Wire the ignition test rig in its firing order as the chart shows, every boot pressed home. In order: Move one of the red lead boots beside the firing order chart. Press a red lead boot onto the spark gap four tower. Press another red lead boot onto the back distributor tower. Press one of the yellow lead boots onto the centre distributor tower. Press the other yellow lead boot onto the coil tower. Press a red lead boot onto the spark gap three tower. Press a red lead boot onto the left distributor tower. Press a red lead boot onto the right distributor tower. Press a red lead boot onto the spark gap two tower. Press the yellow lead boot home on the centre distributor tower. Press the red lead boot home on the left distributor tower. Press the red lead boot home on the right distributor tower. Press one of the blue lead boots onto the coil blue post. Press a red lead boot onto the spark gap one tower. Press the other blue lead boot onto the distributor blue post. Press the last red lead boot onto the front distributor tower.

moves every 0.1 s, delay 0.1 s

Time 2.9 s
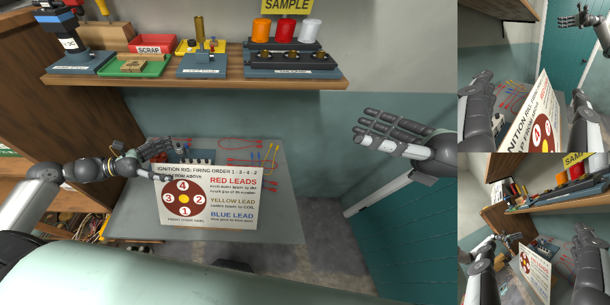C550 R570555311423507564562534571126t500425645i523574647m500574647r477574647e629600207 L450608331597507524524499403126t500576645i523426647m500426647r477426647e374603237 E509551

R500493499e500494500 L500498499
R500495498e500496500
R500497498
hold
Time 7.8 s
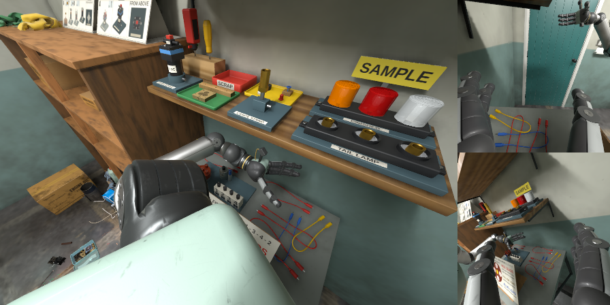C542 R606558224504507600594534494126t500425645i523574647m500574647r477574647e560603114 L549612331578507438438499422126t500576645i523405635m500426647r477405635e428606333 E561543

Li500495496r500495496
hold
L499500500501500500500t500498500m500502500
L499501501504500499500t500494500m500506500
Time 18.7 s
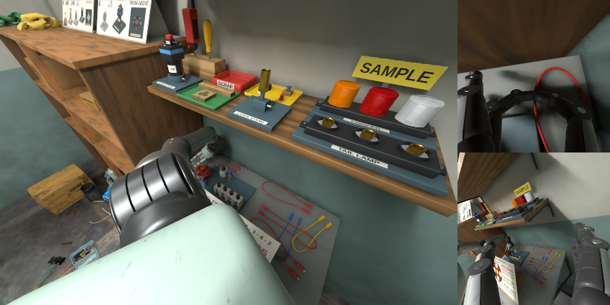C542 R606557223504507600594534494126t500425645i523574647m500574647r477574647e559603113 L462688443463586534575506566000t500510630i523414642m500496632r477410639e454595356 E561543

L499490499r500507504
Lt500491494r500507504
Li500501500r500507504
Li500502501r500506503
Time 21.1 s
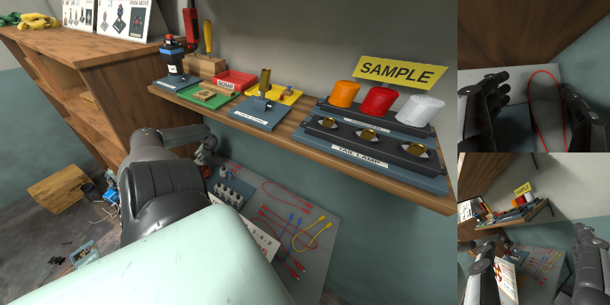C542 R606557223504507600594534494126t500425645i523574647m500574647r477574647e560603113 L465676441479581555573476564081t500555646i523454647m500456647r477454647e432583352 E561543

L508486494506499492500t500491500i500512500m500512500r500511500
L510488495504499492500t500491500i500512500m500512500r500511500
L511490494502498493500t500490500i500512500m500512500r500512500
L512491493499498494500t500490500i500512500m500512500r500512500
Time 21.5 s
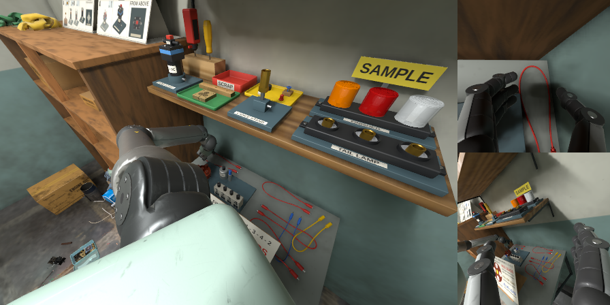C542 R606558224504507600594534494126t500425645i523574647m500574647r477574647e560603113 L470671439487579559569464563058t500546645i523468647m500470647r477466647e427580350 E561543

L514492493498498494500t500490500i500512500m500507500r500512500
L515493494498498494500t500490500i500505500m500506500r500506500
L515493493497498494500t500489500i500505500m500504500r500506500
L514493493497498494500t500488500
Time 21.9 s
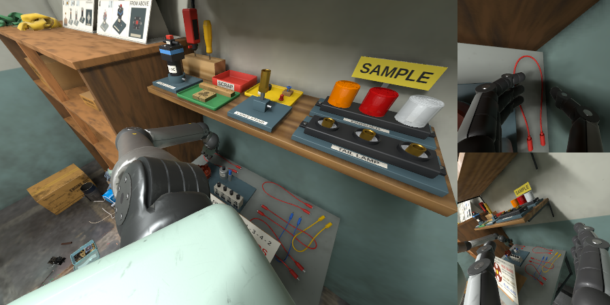C542 R606558223504507600594534494126t500425645i523574647m500574647r477574647e560603113 L476668436492582556563461567039t500535645i523477647m500478647r477477647e427581349 E561543

L514493493497498494500t500487500
L515493493497498494500t500496499i500503499m500503499r500504499
L515493493497498494500t500488496i500507498m500507498r500508498
L515493493497498494500t500497500i500501500m500500499r500501500
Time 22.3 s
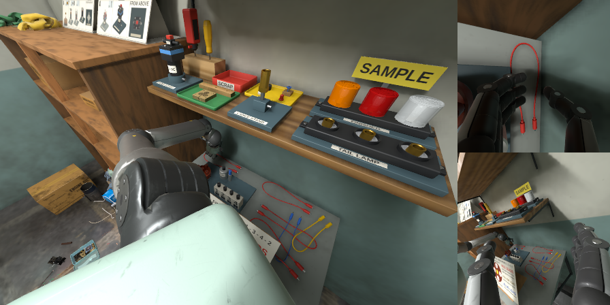C542 R606558223504507600594534494126t500425645i523574647m500574647r477574647e560603113 L483666434498585552558458570025t500525645i523481646m500482646r477482646e428583349 E561543

L514493493497498494500t500495499i500501500m500501500r500501500
L514493494497498494500t500500501i500497501m500497501r500496501
L515493493497497494500m500498501
L515494493497497495500
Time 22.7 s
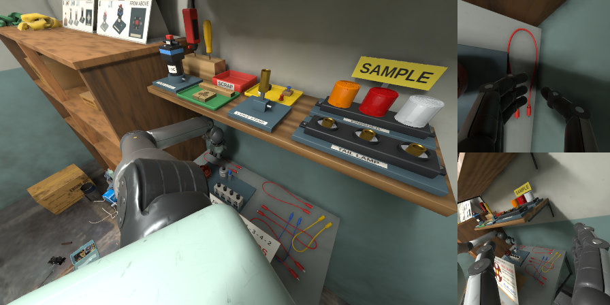C542 R606558223504507600594534494126t500425645i523574647m500574647r477574647e560603113 L489663431504587548551457574022t500521644i523481646m500481646r477481647e429585349 E561543

L514496493497497496500r500499500
L514497493498497496500e507507502
L514500492498497497500e508509501
L514503491498496498500
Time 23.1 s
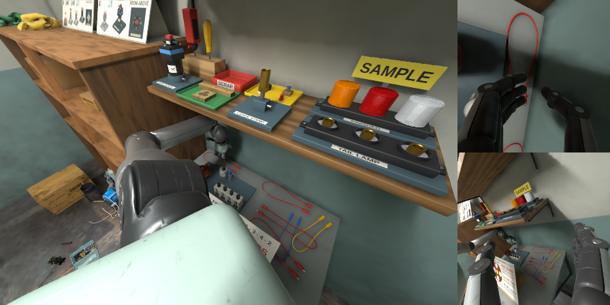C542 R606557223504507600594534494126t500425645i523574647m500574647r477574647e560603113 L496663428506589545545457578023t500522645i523481647m500481647r477480647e432587350 E561543

L514504491498495498500
L513506491498495499500
L513507491498494500500
L513507491499494500500
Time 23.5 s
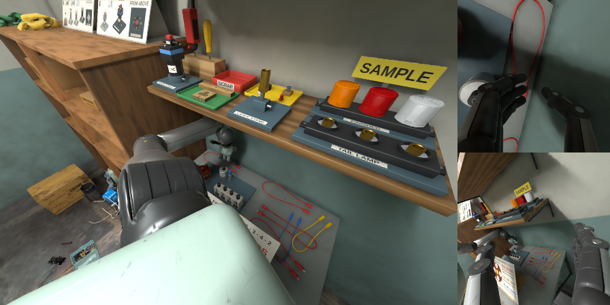C542 R606558223504507600594534494126t500425645i523574647m500574647r477574647e560603113 L502666425504590543538459583023t500522645i523481647m500481647r477480647e437591351 E561543

L514507491499495500500
L513507491498495500500
L512506492498495500500
L511506492499495500500
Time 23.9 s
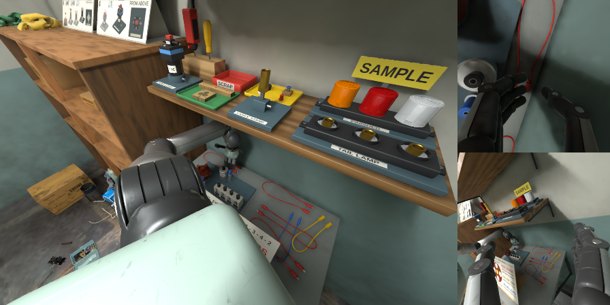C542 R606558223504507600594534494126t500425645i523574647m500574647r477574647e559603113 L507669421501591541531461586023t500522645i523481647m500481647r477480647e444596352 E561543

L509504493499496499500
L507503494499497499500
L504502496
L502501497500499500500
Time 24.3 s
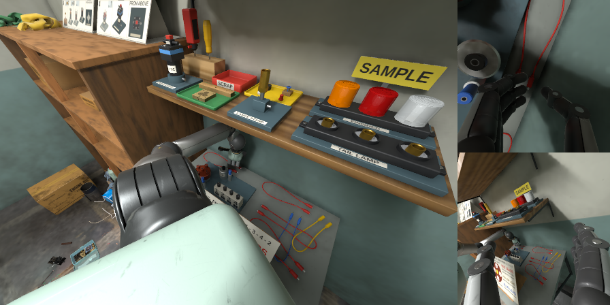C542 R606558223504507600594534494126t500425645i523574647m500574647r477574647e559603113 L511671419500592540527462588023t500522645i523481647m500481647r477480647e447598351 E561543

hold
hold
hold
L500504499497498501500
L501509498493495501500
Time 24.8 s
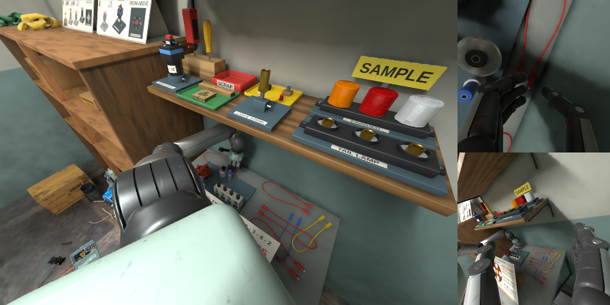C542 R606558223504507600594534494126t500425645i523574647m500574647r477574647e559603113 L511672419498592538526463589023t500522645i523481647m500481647r477480647e449599352 E561543

L503514496489493501500
L504517496487492502500
L503517496487494501500
L501516496489496499500
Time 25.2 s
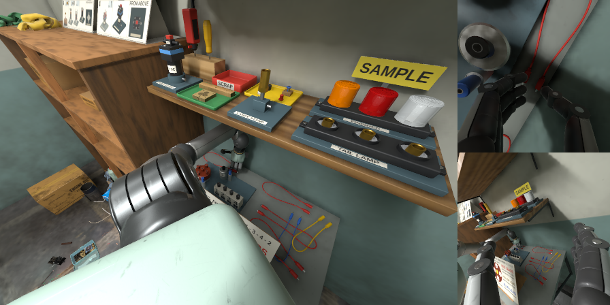C542 R606558223504507600594534494126t500425645i523574647m500574647r477574647e559603113 L512679417494598521517480597023t500521645i523480647m500481647r477480647e462602354 E561543

L499515497491497498500
L498513498493499497500
L498510499495500498500
L498507499496500498500
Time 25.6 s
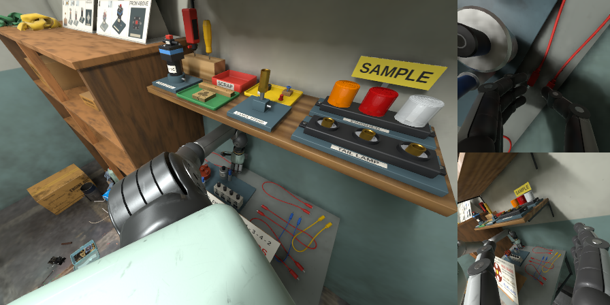C542 R606558223504507600594534494126t500425645i523574647m500574647r477574647e559603113 L512686416497600509514491599023t500521645i523480647m500481647r477480647e467601355 E561543

L499504499
hold
hold
hold
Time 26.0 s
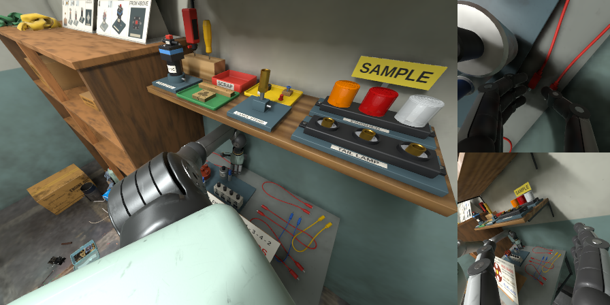C542 R606558223504507600594534494126t500425645i523574647m500574647r477574647e559603113 L512687416498600507514493599023t500521645i523480647m500481647r477480647e468601355 E561543

L497502500497500499500
L496506501494501498500
L497508501495501498500
L498508500497501499500
L498507499
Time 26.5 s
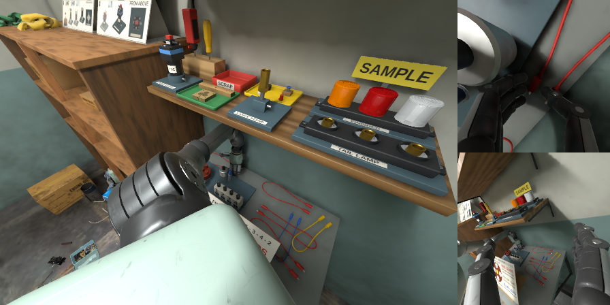C542 R606558223504507600594534494126t500425645i523574647m500574647r477574647e559603113 L511690417500600501515499599023t500521645i523481647m500481647r477480647e473600357 E561543

L498505499
Li500497501
hold
L498502498500500500500i500494502
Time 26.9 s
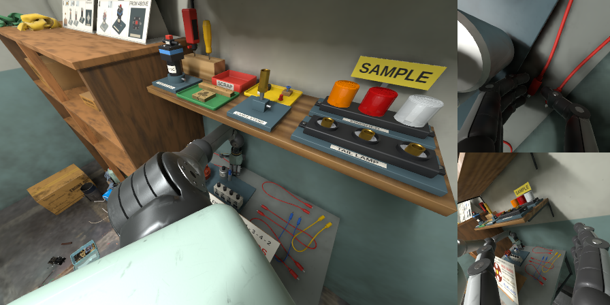C542 R606558223504507600594534494126t500425645i523574647m500574647r477574647e559603114 L511691417500600500515500599023t500521645i523484645m500481647r477480647e474599357 E561543

hold
Li500493502
Li500497502m500502500r500502500
L498502498t500496500i500502501m500505500r500505500
L498502499r500505500
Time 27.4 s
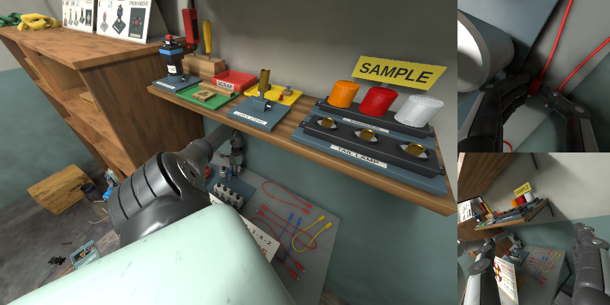C542 R606558223504507600594534494126t500425645i523574647m500574647r477574647e559603113 L511691417500600500515500599023t500521645i523484646m500481647r477481647e474599357 E561543

Li500503501m500505500r500505500
Lt500496501i500503501m500501500r500505500
Lt500496501i500504501m500499500r500505500
Lt500501500i500505500r500505500
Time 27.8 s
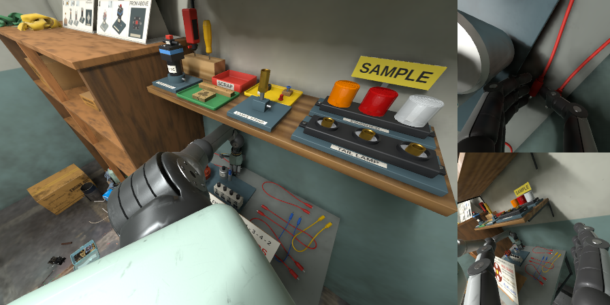C542 R606558223504507600594534494126t500425645i523574647m500574647r477574647e559603113 L511692417500600500515500599015t500518645i523488647m500485647r477486647e474599357 E561543

Li500506500r500506500
Lt500498499i500501499m500501499r500501499
Lt500493498i500501499m500503499r500502499
Lt500489497i500503498m500505499r500503498
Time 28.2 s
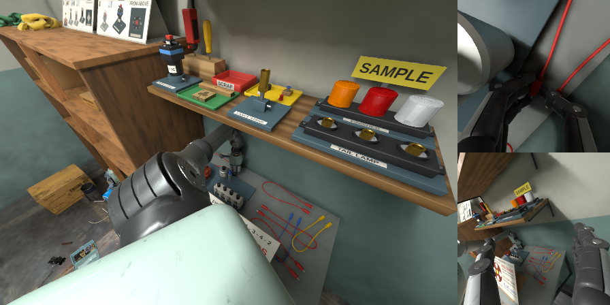C542 R606558223504507600594534494126t500425645i523574647m500574647r477574647e559603114 L511692417500600500515500599016t500518645i523493647m500484646r477490647e474600357 E561543

Lt500488496i500504498m500506499r500505498
Li500505498m500506498r500506498
Lr500505498
Li500506498m500507498
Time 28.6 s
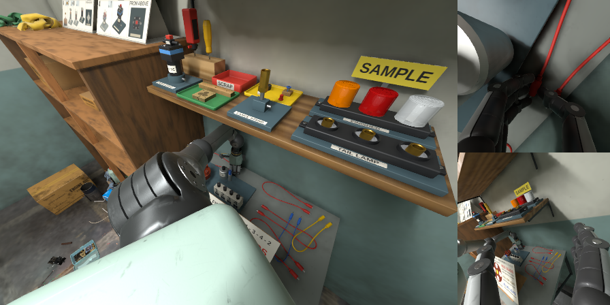C542 R606558223504507600594534494126t500425645i523574647m500574647r477574647e559603113 L511692417500600500515500599011t500514644i523492646m500485646r477492646e474599357 E561543

Lr500502500
Lr500501500
hold
hold
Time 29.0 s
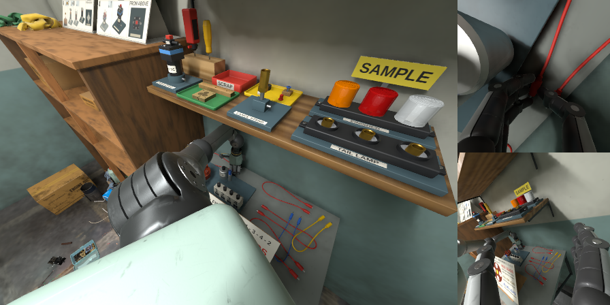C542 R606558223504507600594534494126t500425645i523574647m500574647r477574647e559603113 L511692417500600500515500599011t500514644i523493646m500485646r477493645e474600357 E561543

L499498499
L499495499
L499491499503500501500
L499487499505499501500m500508497
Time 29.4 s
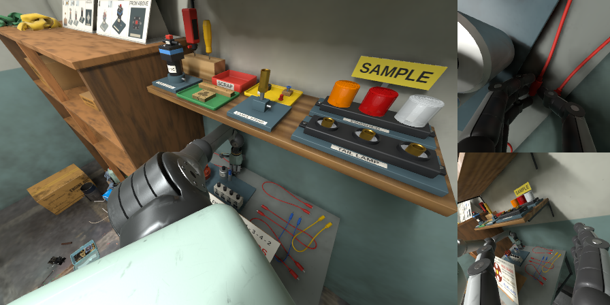C542 R606558223504507600594534494126t500425645i523574647m500574647r477574647e559603113 L511690417499600502515499599011t500514644i523493646m500485647r477493645e472600356 E561543

L499486498505499501500
L500486498504499501500
L500491499502499501500
L500496500
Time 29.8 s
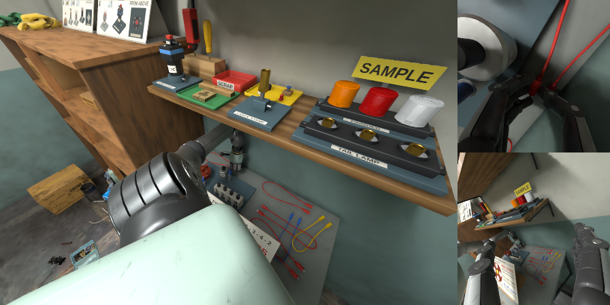C542 R606558223504507600594534494126t500425645i523574647m500574647r477574647e559603113 L511685417498600507514493599011t500514644i523493646m500485647r477493645e467600356 E561543

hold
hold
L501498497502501500500
L504497496504501499500i500506497m500509496r500500501
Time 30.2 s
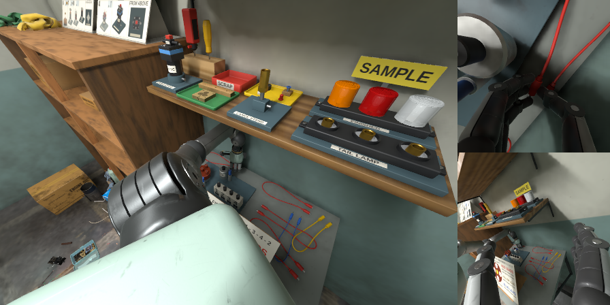C542 R606558223504507600594534494126t500425645i523574647m500574647r477574647e559603113 L512685417498600508514492599011t500514644i523493646m500485647r477493645e467600355 E561543

L508495494506502498500
L512494491509503498500e483511490
L516493488512505497500e477512486
L520491485514506496500
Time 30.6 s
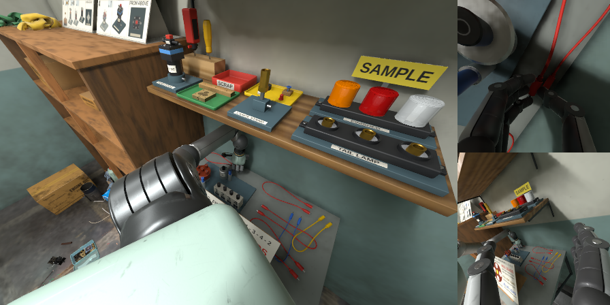C542 R606557223504507600594534494126t500425645i523574647m500574647r477574647e559603113 L517683414501598521518479596011t500514644i523494646m500485646r477493646e459604351 E561543

L522488483514506494500
L523488480513505492500
L525486477510505490500
L527484475507506488500
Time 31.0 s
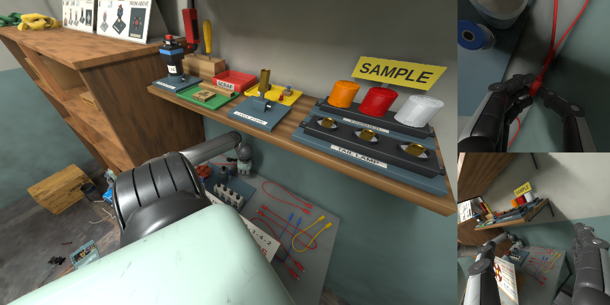C542 R606558223504507600594534494126t500425645i523574647m500574647r477574647e559603113 L527678407514591538522459589011t500514644i523494646m500485646r477493646e449606347 E561543

L529482473505506486500e480504488
L529482470503505484500e481506486
L529481469501505483500e483505486
L529480470501506483500e486504486
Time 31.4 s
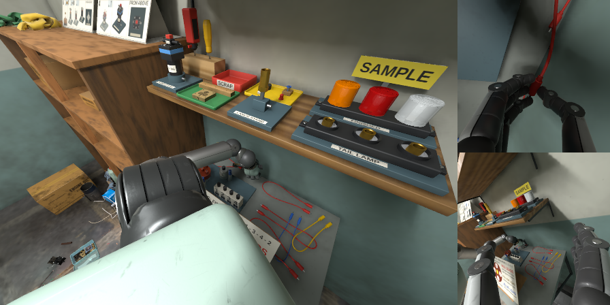C542 R606557223504507600594534494126t500425645i523574647m500574647r477574647e560602113 L541670395536584541519450585011t500514644i523494646m500485646r477493646e441607341 E561543

L529480468501507484500e488506486
L527480466500507486500e491507487
L524478465500507488500e494506489
L523477464500508490500e496504491
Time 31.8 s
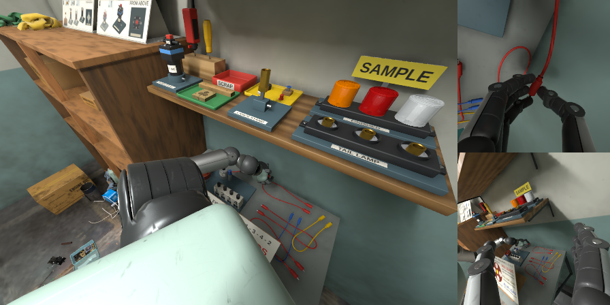C542 R606557223504507600594534494126t500425645i523574647m500574647r477574647e560603113 L553661380557574537517446583011t500514644i523494646m500485646r477493646e436610336 E561543

L522477463499509491500e498504494
L520477462499510492500
L520477460499510492500
L520476461499509492500
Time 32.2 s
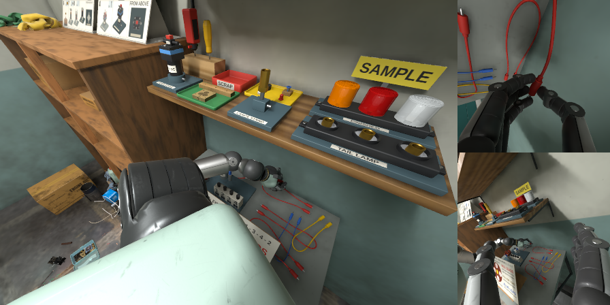C542 R606558224504507600594534494126t500425645i523574647m500574647r477574647e559603114 L563651364570566527522445580011t500514644i523494646m500485646r477493646e436611334 E561543

L520476461499509492500
L520476461500510492500
L520477462500510493500e510509497
L519477462499509493500
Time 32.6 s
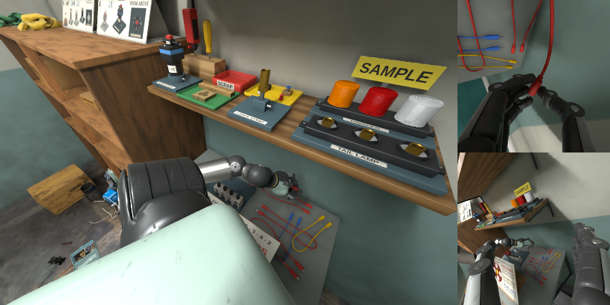C542 R606558224504507600594534494126t500425645i523574647m500574647r477574647e560603114 L572641347580558516526442577011t500514644i523494646m500485646r477493646e439614333 E561543

L517480462498508493500
L514483462498508494500
L510488462498507494500
L507491463498506495500
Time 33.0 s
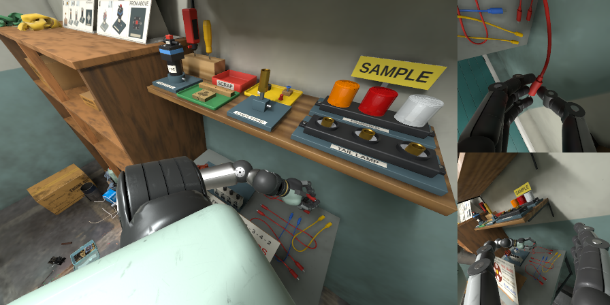C542 R606557223504507600594534494126t500425645i523574647m500574647r477574647e559603114 L579634330586551506530442576011t500514644i523494646m500485646r477493646e443619330 E561543

L505493463497506495500
L504494464497506496500i500504498m500510496r500499500
L503496463497505496500
L504495463498505496500e504514477
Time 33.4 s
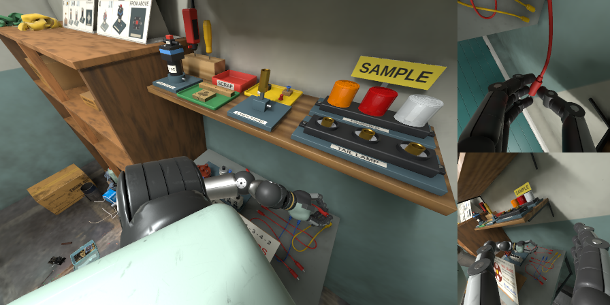C542 R606557224504507600594534494126t500425645i523574647m500574647r477574647e559603114 L582631314589546496532443576011t500514644i523493646m500485646r477493646e444623324 E561543

L504495462498505496500e504514476
L504495463497505496500e504512479
L503496463497505496500e504511480
L503495463497505496500e504511478
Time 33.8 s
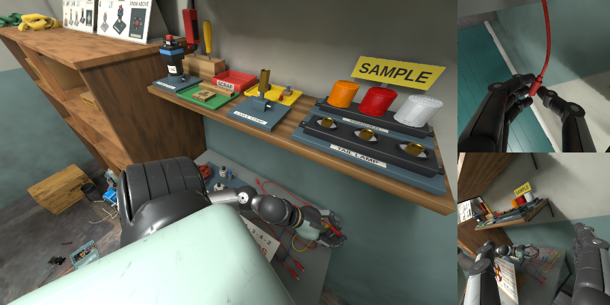C542 R606558224504507600594534494126t500425645i523574647m500574647r477574647e559603114 L584630298591540488535444575011t500514644i523493646m500485646r477493646e446629315 E561543

L503495463497505495500
L504495463497505495500
L504495463497505496500
L503495463497505496500
